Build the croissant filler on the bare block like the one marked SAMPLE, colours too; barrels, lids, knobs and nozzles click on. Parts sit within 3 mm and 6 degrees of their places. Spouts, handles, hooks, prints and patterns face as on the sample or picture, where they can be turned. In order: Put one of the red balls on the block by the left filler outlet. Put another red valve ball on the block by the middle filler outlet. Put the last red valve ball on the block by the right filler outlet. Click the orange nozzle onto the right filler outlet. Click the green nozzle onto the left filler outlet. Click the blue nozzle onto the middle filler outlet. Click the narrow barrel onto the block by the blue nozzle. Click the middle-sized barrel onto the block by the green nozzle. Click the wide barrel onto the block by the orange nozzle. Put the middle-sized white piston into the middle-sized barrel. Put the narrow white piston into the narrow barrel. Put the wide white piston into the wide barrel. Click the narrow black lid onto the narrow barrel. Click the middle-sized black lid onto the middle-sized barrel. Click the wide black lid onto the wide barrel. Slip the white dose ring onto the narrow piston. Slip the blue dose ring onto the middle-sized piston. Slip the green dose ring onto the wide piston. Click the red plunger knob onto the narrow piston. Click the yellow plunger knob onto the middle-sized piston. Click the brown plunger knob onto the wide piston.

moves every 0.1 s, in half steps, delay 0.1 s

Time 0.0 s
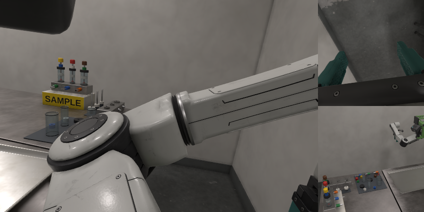C514 R562558287500600500403500523094e489536299

hold
R500496500
R500490500e500490500
R500480500e500480500
R500472500e500472500
R500462500e502466500
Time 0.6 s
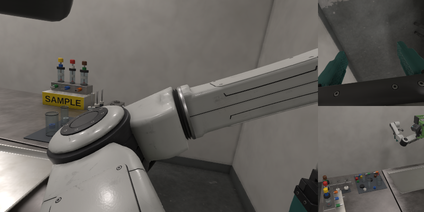C514 R562555287500600500403500523094e489532299

R500454498e502458500
R500448498e502450500
R500450500e500450500
R500452500e500452500
R500456500e500456500
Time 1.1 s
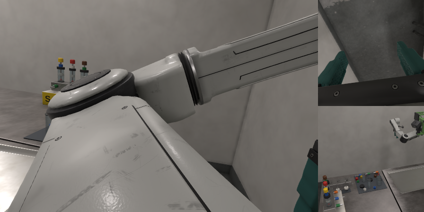C514 R562542287500600500403500523094e490520299

R500456500e500458500
R500460500e500460500
R500458500e500458500
R500460500e500458500
R500458500e500458500
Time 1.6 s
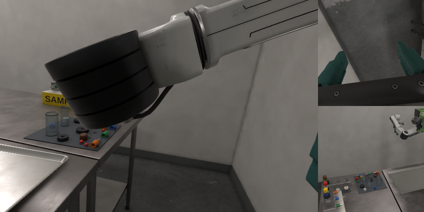C514 R562531287500600500403500523094e490509299

R500454498e500456500
R500460498e500460500
R500460500e500460500
R500456500e500456502
R500456500e500458500
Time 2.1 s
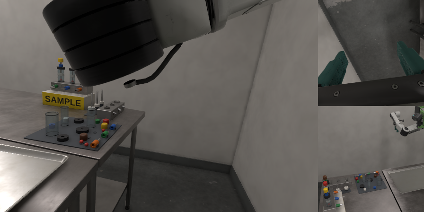C514 R562519287500600500403500523094e490498299

R500462500e500462500
R500462500e500462500
R500460498e500460500
R500460498e500460500
R500460500e500460500
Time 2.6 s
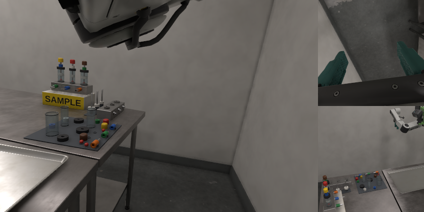C514 R562509287500600500403500523094e490487299

R500458500e500458500
R500454500e500456500
R500458500e500460500
R500464500e502464502
R500470500e500468500
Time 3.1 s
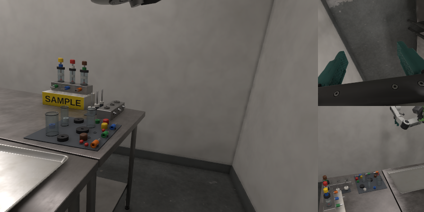C514 R562498287500600500403500523094e490477299

R500474498e498470498
R500482498e500480500
R500492500e500490500
hold
hold
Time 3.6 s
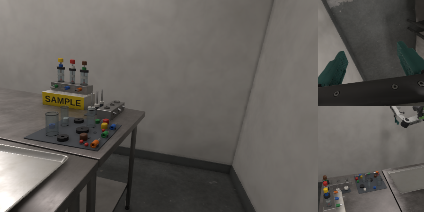C514 R562495287500600500403500523094e489472299

hold
hold
B503499502
B507496507
B512493512
B517491516
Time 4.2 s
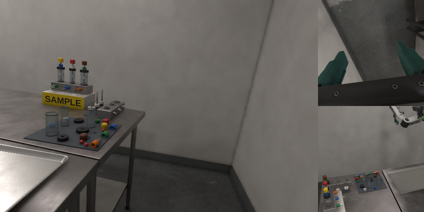C514 R562494290500600500402500521094e488472301

B521488519
B525486523
B529484527
B532483530
B535482532
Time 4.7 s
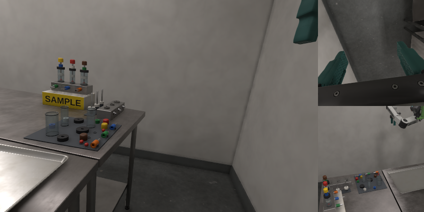C514 R557494307500600500401500512094e483472311

B537481534
B538480535
B538480536
B538480536
B537480535
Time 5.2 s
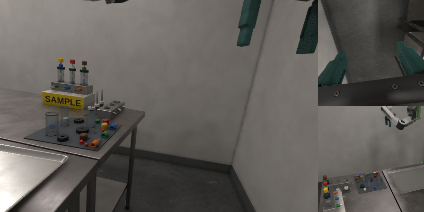C514 R548494331500600500400500498094e474472325

B536481533
B533482531
B530484528
B527485525
B524487522
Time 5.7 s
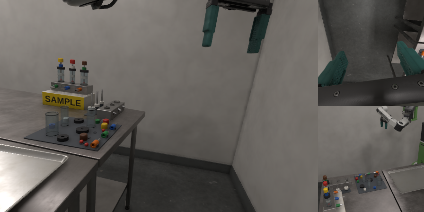C514 R538494350500600500401500487094e466472335

B519490518
B514492514
B510495509
B505497504
hold
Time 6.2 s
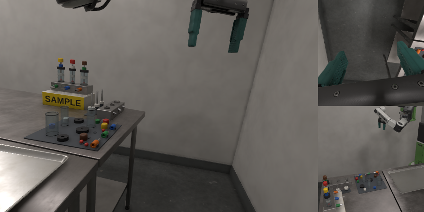C514 R533495358500600500402500482094e462472339

B502499501
B505498502
B507496502
B508495502
B510494504
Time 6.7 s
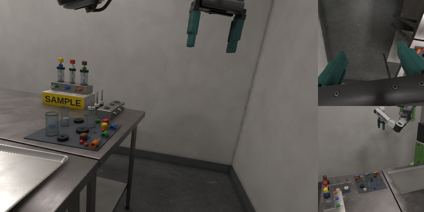C514 R534494360500600500402500482094e462472342

B513492505
B515491505
B517490505
B519489506
B521488507
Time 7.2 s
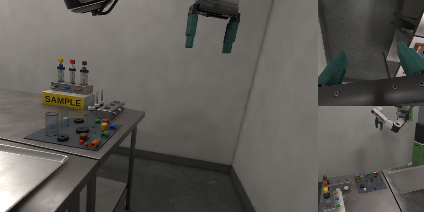C514 R533494369500600500402500480094e462472349

B523487508
B524486509
B526485509
B528484509
B530483510
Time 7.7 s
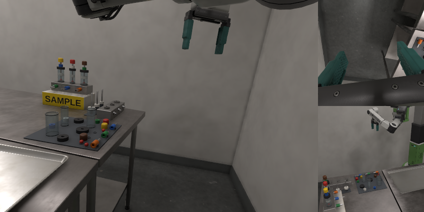C514 R533494384500600500403500477094e462472362

B531482511
B532481511
B533480511
B534480512
B536480512
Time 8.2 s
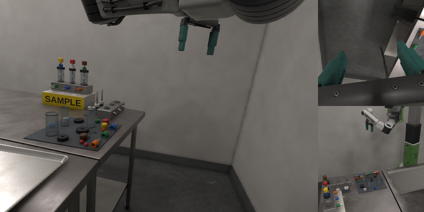C514 R532494403500600500404500472094e462472378

B537479512
B538478513
B539478514
B539477514
B540477513
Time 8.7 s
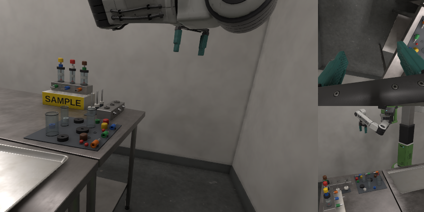C514 R529494426500600500405500467094e461472397

B540477513
B540477514
B541476514
B541476514
B541477514
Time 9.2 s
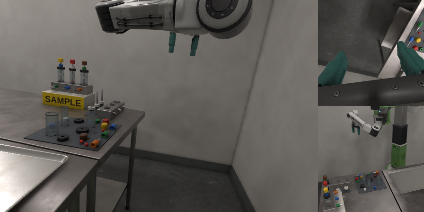C514 R525495449500600500407500462094e459472417

B541477514
B541476514
B541476514
B540477514
B539478513
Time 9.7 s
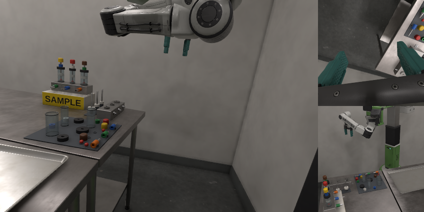C514 R520494473500600500409500457094e455472436

B539478513
B538478513
B537478513
B537479512
B536480512
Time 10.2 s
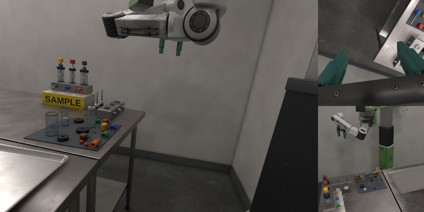C514 R514494494500600500412500453094e451472455

B534480512
B532481511
B531482511
B530483510
B529483510
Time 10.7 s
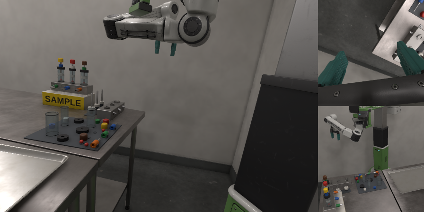C514 R508494512500600500414500449094e447472470

B527484509
B525485509
B523487508
B522488507
B520488506
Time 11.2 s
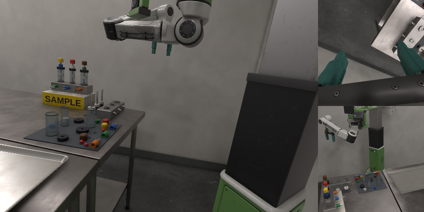C514 R503494526500600500415500447094e443472482

B518489506
B516491506
B514492505
B512493504
B510494503
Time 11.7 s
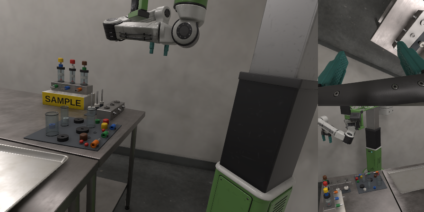C514 R500494534500600500417500445094e441472489

B507496503
B505497502
B504498501
hold
hold
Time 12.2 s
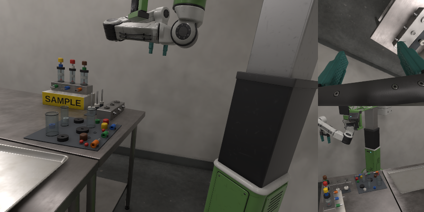C514 R498495537500600500417500444094e440472491

hold
hold
hold
hold
R494508488500498500500e492494478
R485518474500496500500e489506464
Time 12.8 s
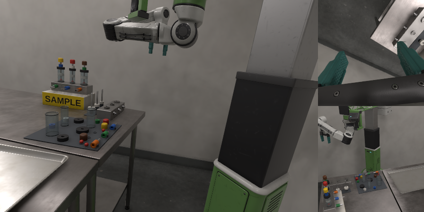C514 R498495536500600500417500444094e440472490

R471534453500492500500e483542442
R463550437500488500500
R456558425500484500500e482548390
R454558423500480500500e485522366
R454558423500476500500e493510354
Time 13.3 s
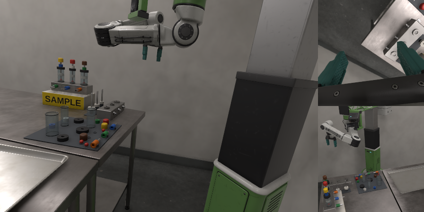C514 R488508520500600500425500434094e435482465

R454558421498474500500e505508352
R454558421498474500500e519504354
R454558423500474500500e531504351
R454560423500474500500e545504357
R454560423500474500500e555486361
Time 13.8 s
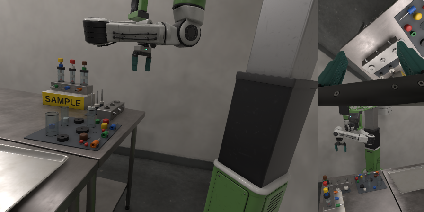C514 R476524499500600500443500418094e442484426

R454558421500474500500e565480369
R452558421500474500500e573500382
R452558423500474500500
R452558423500474500500
R454558421500474502500
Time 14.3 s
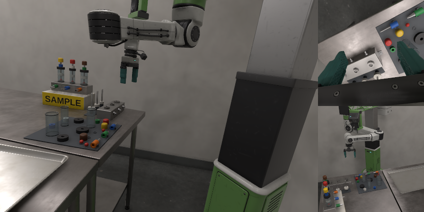C514 R463540478501600501464501407094e461486395

R454558423498474502500
R456558423498476500500e575518444
R456556427500478500500e569512453
R461550435500482500500
R467540447500486500500
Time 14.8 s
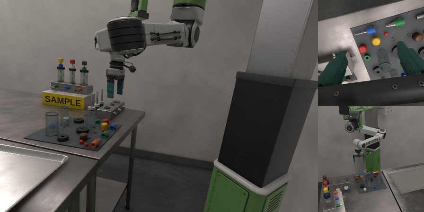C514 R452555459500600500484500401094e481491381

R477528463500490500500
R486516478498494502500
R494506490
hold
hold
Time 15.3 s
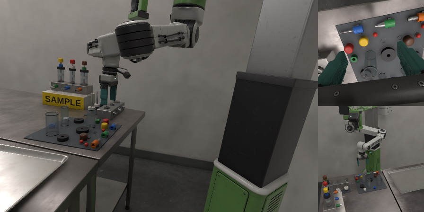C514 R448559453500600500489500401094e485493379

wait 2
R498514500500512500460
R494534498500528500460
R490562494500544500460
R488580490502556500500
R488582492502562500460
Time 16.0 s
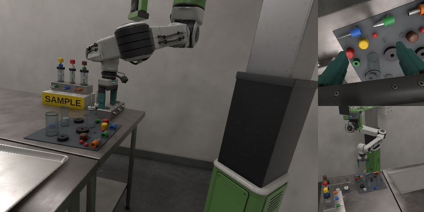C514 R447569452500600500465500406082e485496380

R490568492500562500460
R492548494498550500460
R496528496500536500468
R498512498500520500500
hold
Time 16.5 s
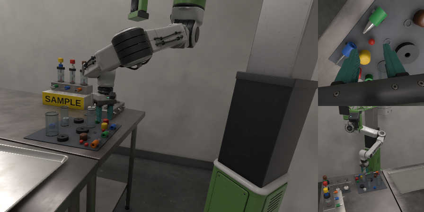C514 R445583450501600500428500430037e483497382

R500500500
hold
hold
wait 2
R500514500e498502502
R500530500e498512506
